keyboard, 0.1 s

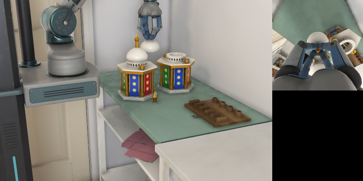R 61 313 1703, 0 100 0, 39 0 -92, 10, tips 0 -14 157, 15 0 157, 0 15 157, -14 0 157. Base. Camera 1304, 0 33 95, 100 1 0

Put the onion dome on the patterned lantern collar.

> d17 r9 s12 x10
